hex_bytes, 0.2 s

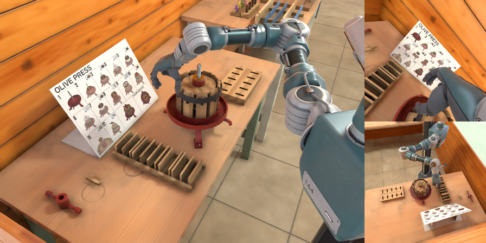R -46 585 835, 5 100 7, -91 1 42, 57, tips 15 11 125, 24 83 125, 6 83 126, -10 40 66, -22 39 59. Base. Camera 838, 1 67 75, 100 -1 0

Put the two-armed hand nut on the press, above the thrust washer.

9F98D58B080982E6C8663800800800800800800800800800800800800800800800800800800
